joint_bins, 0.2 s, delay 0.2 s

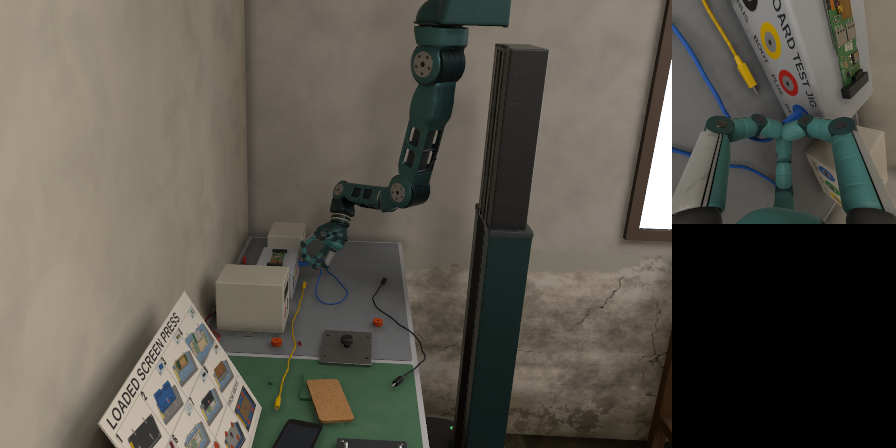R joints 46 5 77 30 -100 -4, 407 -163 44, 61 5 -79, 50 -80 33, 1, tips 0 -10 137, 5 3 135, -9 5 137. Torso joints 806. Base. Camera 235 1624 791, 5 -94 -33, -100 -6 3

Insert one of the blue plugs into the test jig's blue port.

128 128 128 128 128 128 39 128 127 128 129 129 128 127 129 128 128 128 128 128
